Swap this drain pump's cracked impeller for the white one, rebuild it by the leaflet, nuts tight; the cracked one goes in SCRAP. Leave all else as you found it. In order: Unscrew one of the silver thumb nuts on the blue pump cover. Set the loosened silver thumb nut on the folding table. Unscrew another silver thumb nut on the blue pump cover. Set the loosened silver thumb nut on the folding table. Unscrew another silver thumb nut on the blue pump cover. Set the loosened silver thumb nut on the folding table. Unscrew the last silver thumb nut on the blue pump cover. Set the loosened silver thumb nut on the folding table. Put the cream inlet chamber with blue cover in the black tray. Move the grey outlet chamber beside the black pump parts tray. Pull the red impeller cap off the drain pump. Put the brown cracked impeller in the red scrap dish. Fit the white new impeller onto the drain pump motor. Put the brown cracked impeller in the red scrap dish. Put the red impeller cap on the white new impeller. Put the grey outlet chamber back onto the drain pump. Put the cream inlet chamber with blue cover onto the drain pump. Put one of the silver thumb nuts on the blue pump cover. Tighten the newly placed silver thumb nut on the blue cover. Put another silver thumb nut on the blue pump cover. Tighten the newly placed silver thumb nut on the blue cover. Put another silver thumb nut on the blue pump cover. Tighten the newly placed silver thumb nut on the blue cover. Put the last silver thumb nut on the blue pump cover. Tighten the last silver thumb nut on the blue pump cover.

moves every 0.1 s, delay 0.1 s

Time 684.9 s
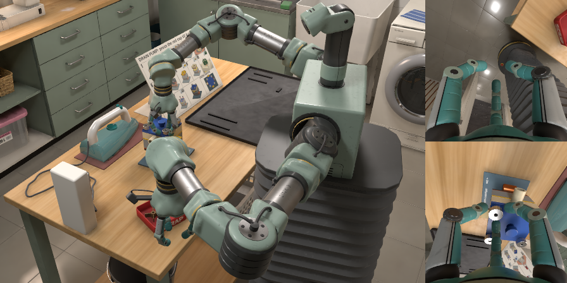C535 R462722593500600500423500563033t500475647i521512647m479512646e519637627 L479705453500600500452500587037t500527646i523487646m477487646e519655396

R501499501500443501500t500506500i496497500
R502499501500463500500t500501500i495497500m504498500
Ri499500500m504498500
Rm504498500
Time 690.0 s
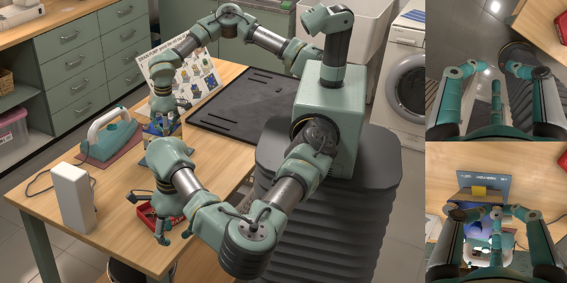C535 R462722593499600500420499440021t500482646i516512647m486510646e519636627 L479705453500600500452500588037t500527646i523487646m477487646e519655396

R503499501500496500500t500496500i502501499m497501500
R502499501500483500500t500498500
R502499501500465500500
R501499501500446500500
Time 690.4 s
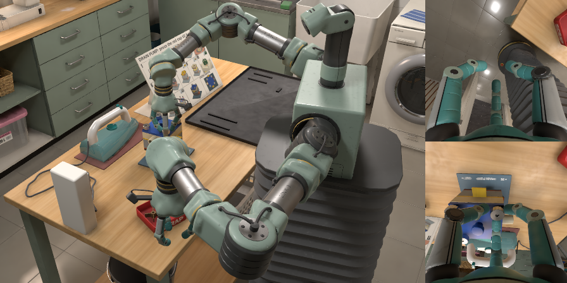C535 R463722593499600500420500440028t500478646i518513647m482511647e519635627 L479705453500600500452500587037t500527646i523487646m477487646e519655396

R501499501500431500500t500499500i501500500m498501500
R501499501500423500500
R502499501500420500500i501499500m498501500
R502499501501419500500t500499500i501499500
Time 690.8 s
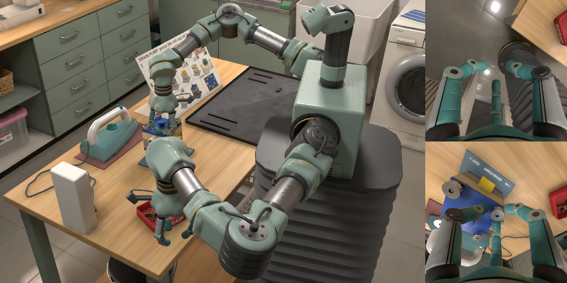C535 R462722593499600500471500404030t500477646i519513646m481511647e519636627 L479705453500600500452500587037t500527646i523487646m477487646e519655396

R502499501501418500500i501499500m499500500
R502499500501418500500m499500500
R502499500500418500500
R501499500500418500500
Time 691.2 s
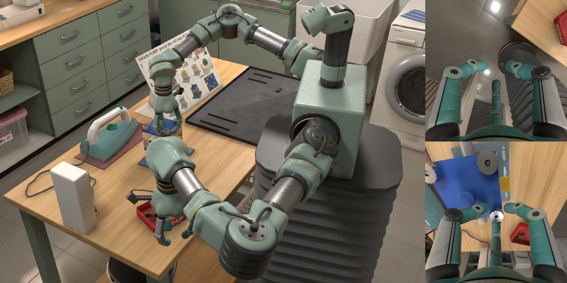C535 R462722593500600500554500416031t500476646i520512646m480512647e519636627 L479705453500600500452500587037t500527646i523487646m477487646e519655396

R501499501500418500500
R501498501500418500500
R502498501500418501500
R502498501500419501500e498500498
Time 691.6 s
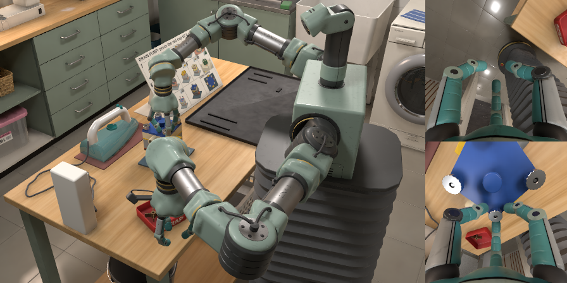C535 R462722593500600500599500486031t500476646i520512646m479512647e519637627 L479705453500600500452500587037t500527646i523487646m477487646e519655396

R502499500500419501500
R502499500501418500500
R502499500501418500500
R501499501501418500500
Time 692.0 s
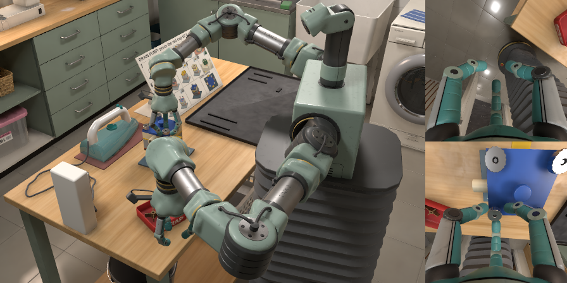C535 R462722593499600500575501566031t500476646i520512646m479512647e519637628 L479705453500600500452500587037t500527646i523487646m477487646e519655396

R501499501500418500500
R501499501500418500500
R502499501500418500500
R502499501500418500500
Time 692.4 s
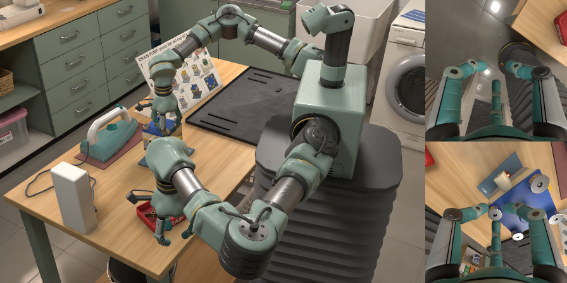C535 R462722593499600500498500600031t500476646i520512646m479512647e519637628 L479705453500600500452500587037t500527646i523487646m477487646e519655396

R502499500500418500500
R501499500500418500500
R501499501501425500500t500504500i497498500m505497500
R501499501501436500500
